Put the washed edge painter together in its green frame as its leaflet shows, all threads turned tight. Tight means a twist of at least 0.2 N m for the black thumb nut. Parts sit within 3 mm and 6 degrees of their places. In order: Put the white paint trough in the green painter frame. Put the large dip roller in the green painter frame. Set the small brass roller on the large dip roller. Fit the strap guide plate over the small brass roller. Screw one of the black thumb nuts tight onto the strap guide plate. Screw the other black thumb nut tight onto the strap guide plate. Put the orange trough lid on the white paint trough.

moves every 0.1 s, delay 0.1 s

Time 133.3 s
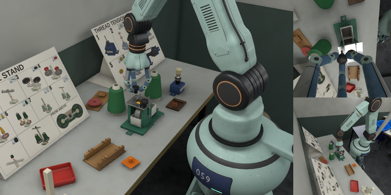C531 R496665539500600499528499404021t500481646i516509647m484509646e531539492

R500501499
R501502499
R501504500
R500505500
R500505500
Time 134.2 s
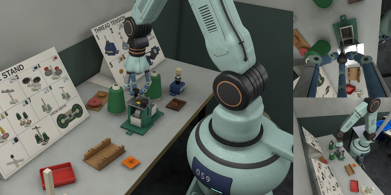C531 R496668538500600499528499404021t500481646i516509647m484509646e530540493

R500505500
R501503499
R500500499
Ri489493495
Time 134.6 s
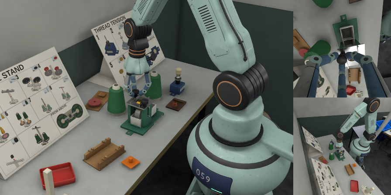C531 R496669538500600499528499404021t500481646i516508647m484509646e529541494

hold
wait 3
R500500500500524500500
R500500500500549500500
R500501500499557500500
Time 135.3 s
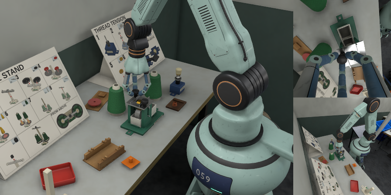C531 R496669538500600500493500400021t500481646i516508647m484510646e529541494

R500501500499558500500
R500500500499559499500
R500500500499559499500t500510496m510493495
R500501500499558500500
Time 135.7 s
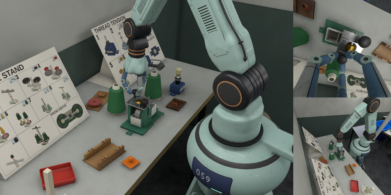C531 R496669539501600499419500441021t500481646i516508647m484510646e529541494

R500501500500559500500
R500500500500558500500
R500501500499558500500
R500501500499558500500
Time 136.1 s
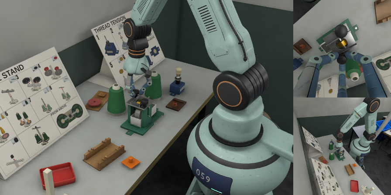C531 R496669539500600499403500524021t500482646i516508647m484510646e529541494

R500500500499558499500
R500501500500558499500
R500501500500558500500
R500500500500558500500
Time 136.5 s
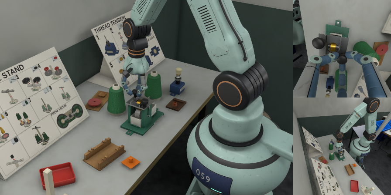C531 R496669539501600500456501590021t500482646i516508647m484510646e529541494

R500501500499558500500t500509496i487494494
R500501500499558500500
R500501500500558500500
R500501500500559500500
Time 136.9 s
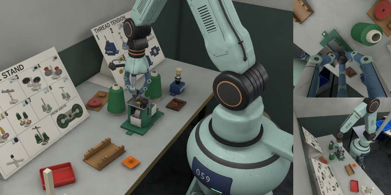C531 R496669539500600499540500591021t500482646i516509647m484510646e529541494

R500501500500559500500
R500501500499558500500
R500501499499558500500
R500501499499558499500
